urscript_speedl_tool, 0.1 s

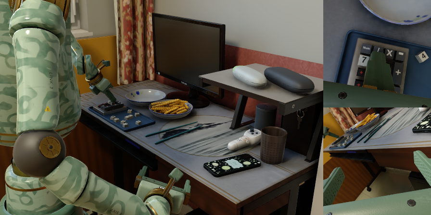R 8 531 888, 13 9 99, 95 27 -16, 110. L -214 531 1545, 46 81 36, 61 1 -80, 0. Base. Camera 579, 0 35 94, 100 1 0

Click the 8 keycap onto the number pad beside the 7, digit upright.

speedl(in_tool([0.000, 0.000, 0.000, 0.00, 0.00, 0.00]), a=5) # right
rq_move(0) # right
speedl(in_tool([-0.016, 0.001, 0.020, 0.00, 0.00, 0.00]), a=5) # left
rq_move(255) # left
set_base([0.000, 0.000, 0.00])
